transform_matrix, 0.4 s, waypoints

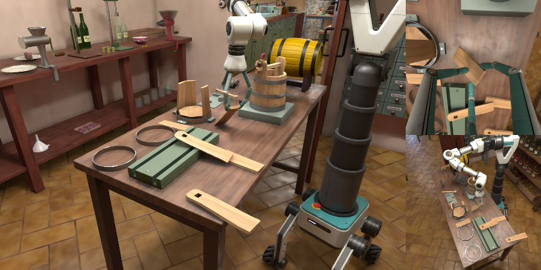R 408 -335 112, 1 -3 -100, 20 98 -3, 40, tips 0 -19 197, 29 9 199, -28 10 199. Base. Camera 1208 361 517, -61 -66 -45, -73 68 0
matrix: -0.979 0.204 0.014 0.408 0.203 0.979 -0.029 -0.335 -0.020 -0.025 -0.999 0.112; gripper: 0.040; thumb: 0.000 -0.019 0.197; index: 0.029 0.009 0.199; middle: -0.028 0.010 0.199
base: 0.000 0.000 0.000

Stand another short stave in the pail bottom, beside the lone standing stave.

matrix: -0.980 0.174 0.100 0.398 0.201 0.848 0.490 -0.383 0.000 0.500 -0.866 0.137; gripper: 0.025; thumb: 0.000 -0.020 0.196; index: 0.014 0.008 0.195; middle: -0.013 0.008 0.196
